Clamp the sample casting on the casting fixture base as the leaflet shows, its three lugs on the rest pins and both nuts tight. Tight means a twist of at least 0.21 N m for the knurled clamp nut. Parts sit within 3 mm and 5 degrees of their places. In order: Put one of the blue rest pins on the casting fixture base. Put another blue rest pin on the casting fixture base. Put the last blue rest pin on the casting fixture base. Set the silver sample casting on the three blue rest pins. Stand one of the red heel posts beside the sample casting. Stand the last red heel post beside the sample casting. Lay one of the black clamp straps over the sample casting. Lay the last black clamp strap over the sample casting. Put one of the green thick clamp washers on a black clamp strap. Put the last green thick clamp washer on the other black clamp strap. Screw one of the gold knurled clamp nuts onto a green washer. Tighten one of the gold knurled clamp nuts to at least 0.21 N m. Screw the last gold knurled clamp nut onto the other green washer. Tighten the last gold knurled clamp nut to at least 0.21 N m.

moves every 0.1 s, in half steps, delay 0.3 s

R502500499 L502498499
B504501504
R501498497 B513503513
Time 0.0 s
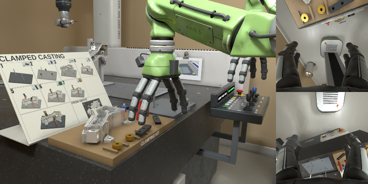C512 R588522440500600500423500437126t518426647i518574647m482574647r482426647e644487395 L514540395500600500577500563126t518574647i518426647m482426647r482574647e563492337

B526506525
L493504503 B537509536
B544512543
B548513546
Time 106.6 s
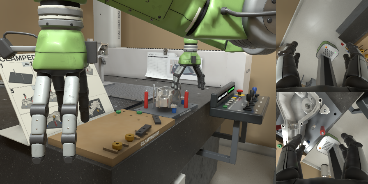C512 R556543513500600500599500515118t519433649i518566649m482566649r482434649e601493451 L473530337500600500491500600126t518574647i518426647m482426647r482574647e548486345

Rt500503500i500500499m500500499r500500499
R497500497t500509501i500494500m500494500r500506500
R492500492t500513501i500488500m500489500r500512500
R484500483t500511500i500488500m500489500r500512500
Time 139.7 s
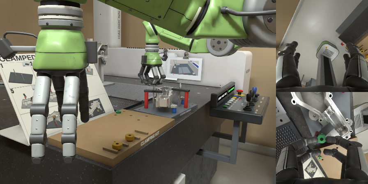C512 R514544509500600500563500422017t518483630i518516630m482511628r482490628e575495464 L473530337500600500491500600126t518574647i518426647m482426647r482574647e548486345

R502510499
R504508498
R504508498
R502510499
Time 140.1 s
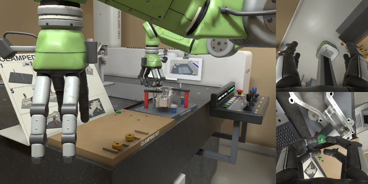C512 R514546509500600500563500422017t518483630i518516630m482511628r482490628e575496464 L473530336500600500491500600126t518574647i518426647m482426647r482574647e548486345

R502508499
R503508501
R503508501
hold
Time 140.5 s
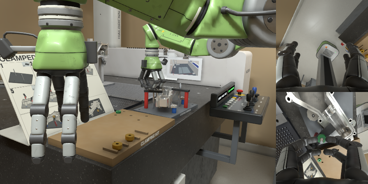C512 R514548509500600500563500422017t518483630i518516630m482511628r482490628e576497464 L473530336500600500491500600126t518574647i518426647m482426647r482574647e548486345

hold
R502500499t500502499i500497499
Rt500501500i500499500
Rt500499500i500501500m500501500r500499500
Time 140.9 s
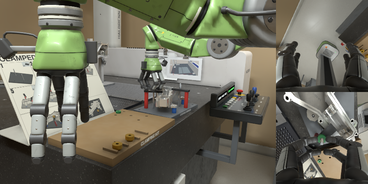C512 R514550509500600500563500422017t518483630i518516630m482511628r482490628e576498464 L473530336500600500491500600126t518574647i518426647m482426647r482574647e548486345

Rt500498500i500502500m500502500r500498500
Rt500497500i500502500m500503500r500497500
Rt500497500i500503500m500504500r500496500
R502498499t500493501i500507500m500509501r500491501
Rt500496501i500505501m500506502r500494502
R498492495t500495502i500504501m500506502r500494502
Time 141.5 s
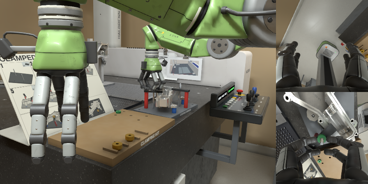C512 R514550509500600500563500422022t518481630i518518630m482513628r482487628e576498464 L473530336500600500491500600126t518574647i518426647m482426647r482574647e548486345

R489482490t500497501i500500501m500504501r500496501
R465486476500496500500t501500500i500499500m500503501r500497501
R440504457500490500500t500502500
R421520445500486500500t500503500
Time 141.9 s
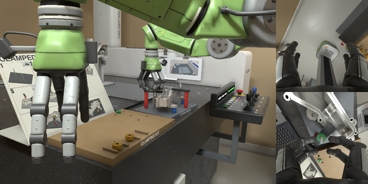C512 R514549509500600500563500422032t518475631i518524631m482520630r482480630e575498463 L473530337500600500491500600126t518574647i518426647m482426647r482574647e548486345

R415528441501486502500
R418532442501486502500
R420532441501486502500
R427530447501488502500
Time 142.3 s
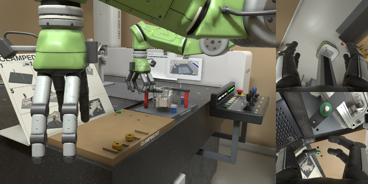C512 R499551499501600500569499428030t518477631i518523631m482522630r482478630e568495462 L473530336500600500491500600126t518574647i518426647m482426647r482574647e548486345

R440528457499492503500
R459524470500494504500
R479518483
R492512492
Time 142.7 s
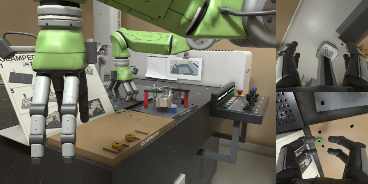C512 R482558487502600500576499435029t518478631i518523631m482522630r482478630e555490459 L473530336500600500491500600126t518574647i518426647m482426647r482574647e548486345

R499506498
hold
R503500501
hold
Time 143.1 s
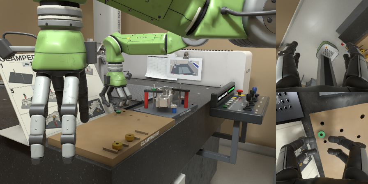C512 R477562484500600500577500436029t518478631i518523631m482522630r482478630e550487458 L473530336500600500491500600126t518574647i518426647m482426647r482574647e548486345

hold
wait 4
R503506501
R503516501
R503524501
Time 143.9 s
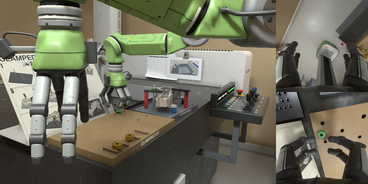C512 R477562484500600500577500436029t518478631i518523631m482522630r482478630e550487458 L473530336500600500491500600126t518574647i518426647m482426647r482574647e548486345

R504528500
R503520501
R502512499t500503499i500497500m500497500r500503500
R502506499t500508499i500492500m500492500r500508500
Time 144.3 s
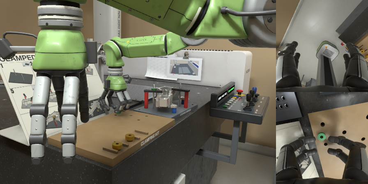C512 R477567484500600500577500436029t518478631i518523631m482522630r482478630e549487459 L473530336500600500491500600126t518574647i518426647m482426647r482574647e548486345

Rt500503500i500497500m500497500r500503500
Rt500501499i500497498m500497498r500503498
R504502500t500502498i500495497m500496497r500504497
hold
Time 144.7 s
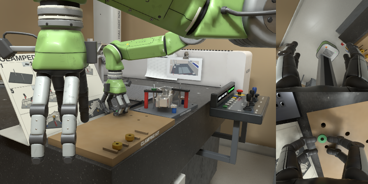C512 R477569484500600500577500436020t518482630i518518630m482518630r482482630e548486459 L473530336500600500491500600126t518574647i518426647m482426647r482574647e548486345

Ri500496499m500496499r500504499
Rt500503500i500496500m500497500r500503500
Ri500495499
Rt500504499m500498500r500502500
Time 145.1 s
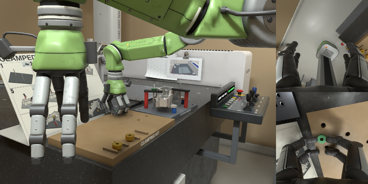C512 R477570484500600500577500436018t518483629i518517629m482514628r482487628e548486459 L473530336500600500491500600126t518574647i518426647m482426647r482574647e548486345

Rt500505499i500494499m500498500r500502500
hold
R504498500
R504494498
R504486498
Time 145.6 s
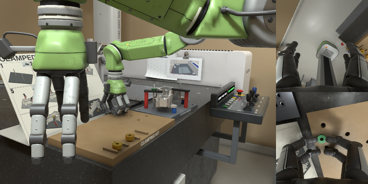C512 R477570484500600500577500436017t518483630i518516630m482511628r482489628e548486459 L473530336500600500491500600126t518574647i518426647m482426647r482574647e548486345

R504476500i500493497
R504456500
R504436500
R504418500
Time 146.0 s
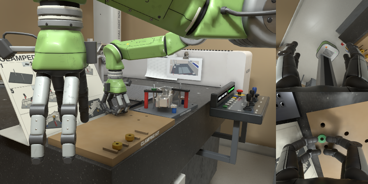C512 R477568484500600500577500436017t518484630i518517631m482510628r482490628e549487459 L473530336500600500491500600126t518574647i518426647m482426647r482574647e548486345

R511410504
R531418515
R556434528
R579458540
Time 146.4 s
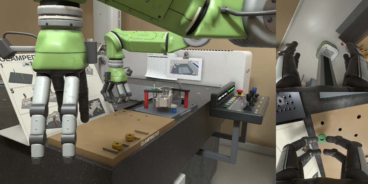C512 R478553484499600500577501436017t518484631i518517631m482510628r482490628e552487458 L473530336500600500491500600126t518574647i518426647m482426647r482574647e548486345

R595480548499502498500
R600492550498504496500
R600496550498504496500
R599496551
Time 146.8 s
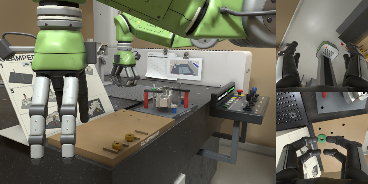C512 R488541489498600500577501436017t518484631i518517631m482510628r482490628e560490459 L473530336500600500491500600126t518574647i518426647m482426647r482574647e548486345

R599496551501502497500
R599494551501504497500
R599494551
R598496549499502498500
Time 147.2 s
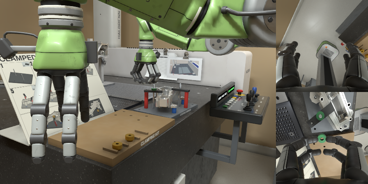C512 R512540502499600500575501434017t518484631i518517631m482510628r482490628e577495460 L473530336500600500491500600126t518574647i518426647m482426647r482574647e548486345

R597498547499502498500
R584500542
R567504534501502497500
R545508522
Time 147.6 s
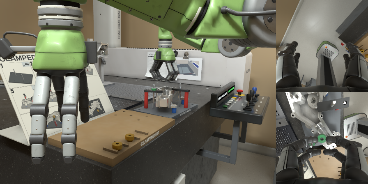C512 R531539511499600500574501432017t518484631i518517631m482510628r482490628e586496460 L473530336500600500491500600126t518574647i518426647m482426647r482574647e548486345

R524510511
R511508504
R504504500
R504502498
